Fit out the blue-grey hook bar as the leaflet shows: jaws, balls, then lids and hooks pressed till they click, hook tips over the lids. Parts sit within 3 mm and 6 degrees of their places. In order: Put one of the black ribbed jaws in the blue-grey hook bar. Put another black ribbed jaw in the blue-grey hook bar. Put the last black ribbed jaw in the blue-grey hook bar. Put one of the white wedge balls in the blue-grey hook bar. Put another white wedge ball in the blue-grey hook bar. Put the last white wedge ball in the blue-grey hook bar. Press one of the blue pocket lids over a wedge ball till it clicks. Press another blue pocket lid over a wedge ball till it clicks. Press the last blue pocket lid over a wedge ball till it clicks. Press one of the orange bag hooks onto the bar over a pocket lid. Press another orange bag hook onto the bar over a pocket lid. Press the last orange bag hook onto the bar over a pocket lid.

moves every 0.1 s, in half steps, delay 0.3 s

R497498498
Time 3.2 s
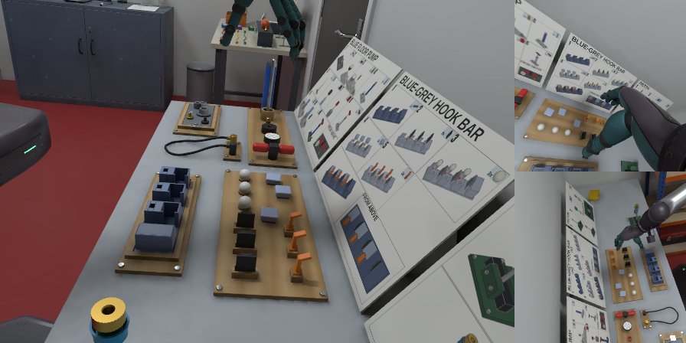C528 R503526419500600500598500479096t515488623i521606624m504606625r487607622l472604602e396453388

hold
Ri501500500r500489501l500498501
Ri502500500m501500500r500458494l502476507
Rm502500500r502437467l506446496
Rm502500500r503449447l507439468
Ri501500500r502476456l505461455
Rr501496479l501489465
Rl500501483
Rt500501500i500499500m500499500r500501495
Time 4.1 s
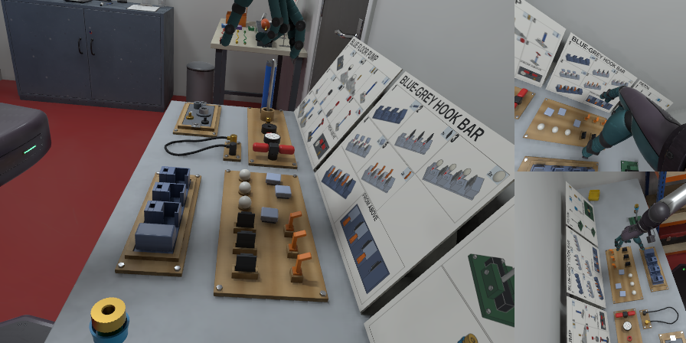C528 R503526419500600500598500479096t515488623i523606624m506606625r489543591l477550598e396453388

R498506492500506500500t500512501i500485501m500488500r500501496l501500497
R498516482500514500500i500485501
R499532468500526500500t500514501i500487500m500488500
R499546458500536500500t500512500i500489500m500488500
R499556454500542500500t500513500i500488500m500488500
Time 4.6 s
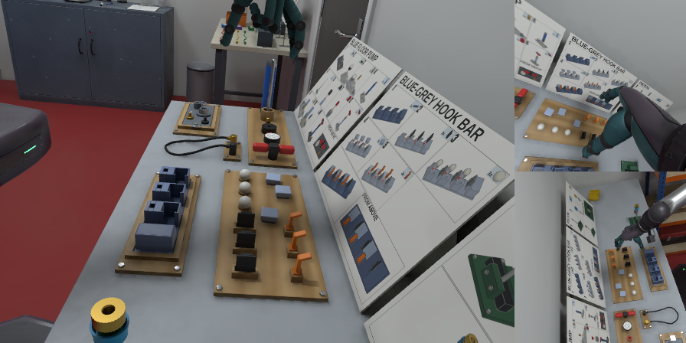C528 R503526419500600500598500478096t515491624i524601625m506603625r490540567l479539560e396453388

R499560454501546498500t500513500i500488500m500488500
R500562457501546498500t500512500i500488500m500488500
R499562458500546500500t500510500i500488500m500488500
R499564461500546500500t500509500i500493500m500488500
R498566463498546499500t500509500i500495500m500495500
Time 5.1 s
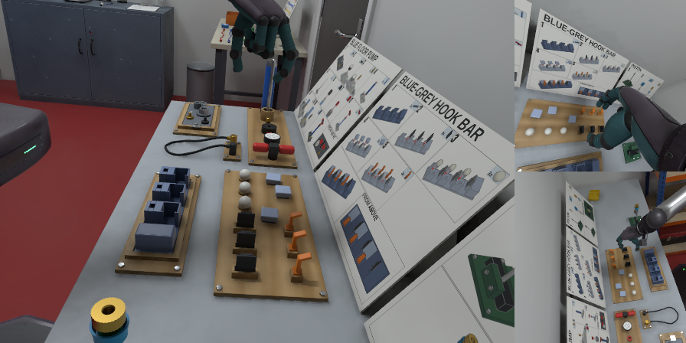C528 R503536411500600500589500455054t515512624i524579625m506583625r490540566l479539560e400454389

R498568467498546499500t500503500i500497500m500495500
R498568470498546499500t500504500m500497500
R499570473500546500500t500503499i500498499m500497499l500500499
R499570473500546500500t501510498i499495499m500495498r500500497l500500498
R498570474500544500500t500501500i500501500m500499500r500500499l500500499
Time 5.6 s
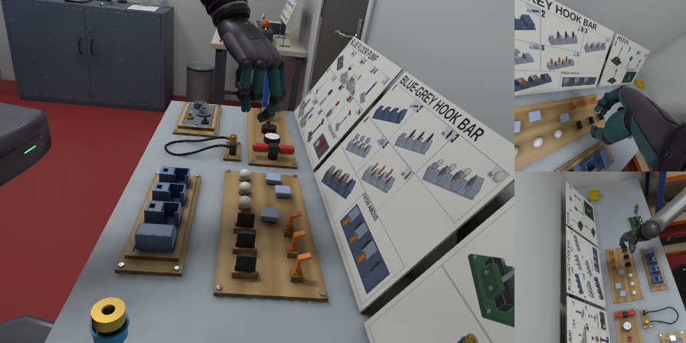C528 R503549404500600500571500430028t515525625i524568626m506569626r490540566l479539560e409456393

R497572479500544500500i500501501l500500501
R498572482500546500500r500500501l500500501
R498572484500546500500r500500501
R498572484500546500500
R497572486500544500500
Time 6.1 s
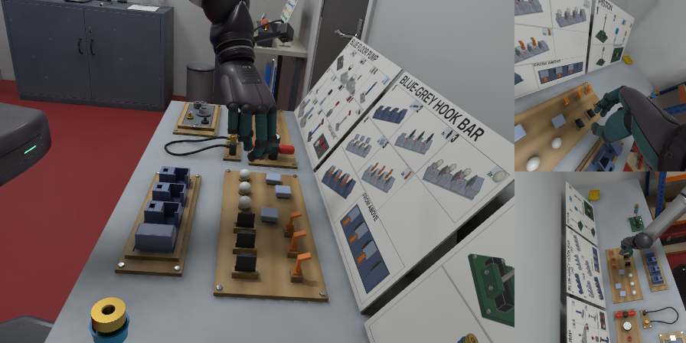C528 R503566398500600500541500409020t515530624i523565625m506565625r490540565l479539559e421462398

R499564487500538500500
R498550492500528500500
R499530494500518500500
R498514496
hold
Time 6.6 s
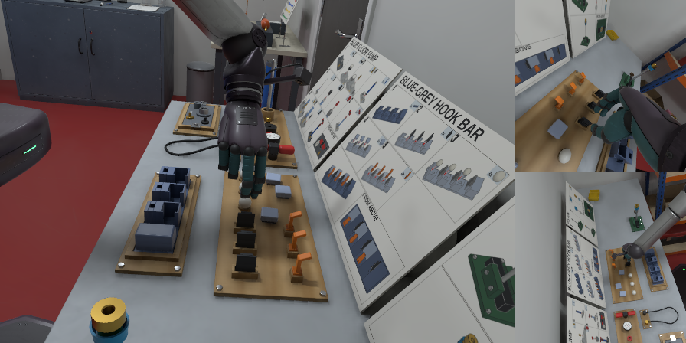C528 R503581395500600500509500400022t515528624i523565626m506565625r490540566l479539559e434471404

hold
hold
hold
hold
R497498498
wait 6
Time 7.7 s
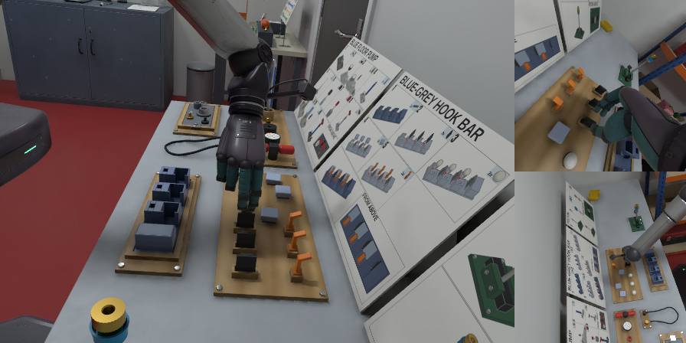C528 R503585395500600500501500400022t515528624i523565626m506565625r490540566l479539559e437474405

hold
hold
R498514496
R501530496501498498500
R499540494e522520500
R499536497
R498524499
R497514501500500500500
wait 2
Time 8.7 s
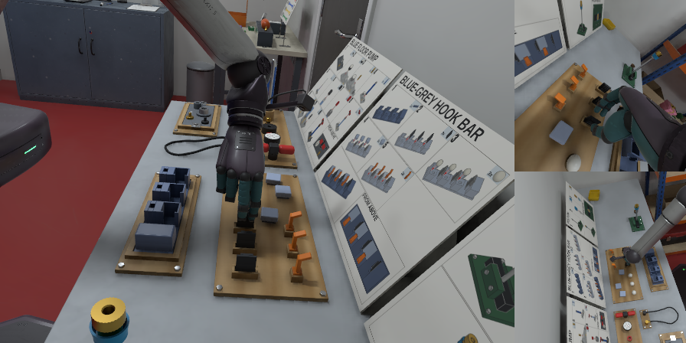C528 R504591394500600500502500400022t515528624i523565626m506565625r490540566l479539559e440477405

hold
Rt500505500i500494500m500495500
hold
Rt500505500i500493500m500495500
Rt500504500i500493500m500495500
Rt500504500i500493500m500495500
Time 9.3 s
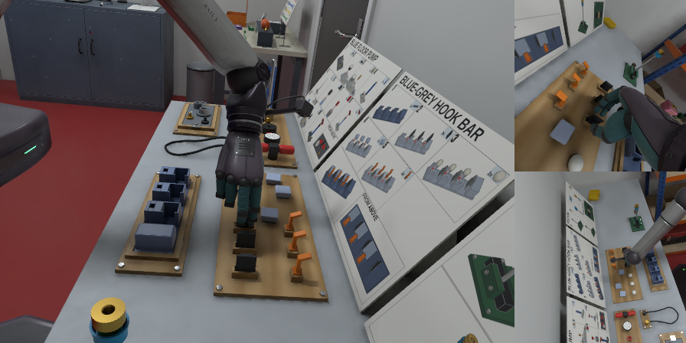C528 R503593395500600500502500400022t515528624i523565626m506565625r490540566l479539559e441478406

Rt500504500i500493499m500495500
Rt500500499i500498499m500495500
Rt500505499i499496499m500499499
Rt501510497i499495498m500498498r500501498l500500498
Rt501513496i499494498m500498498r500500497l501500497
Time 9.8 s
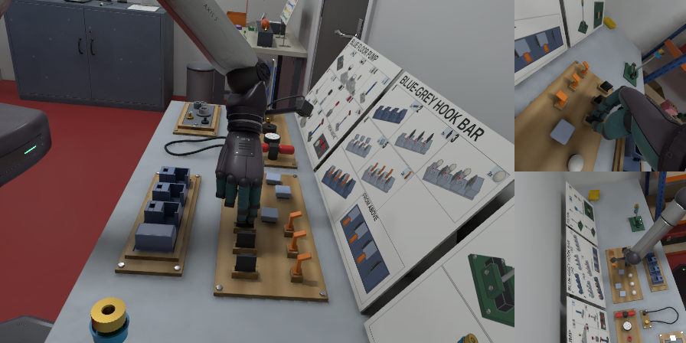C528 R504593395500600500502500400007t515534625i524555626m506557626r490540566l479539559e441478406

R498496499m500496498
R498486499i498493498m500495498r500500497l501501497
R497470498r500500497
R494448501499500502500l500500498
R486434507498500503500r500500497l500500498
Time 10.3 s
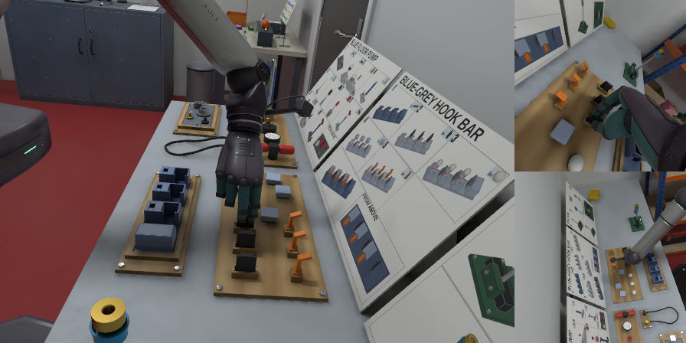C528 R504593395500600500502500400005t515536624i524554626m506556625r490540563l479539557e441478406

R462434528496500507500
R435446548495500511500t502511497r500501497l500501498
R409468564493500514500
R398484574493498514500
R395496574493498514500r499501498l500501499
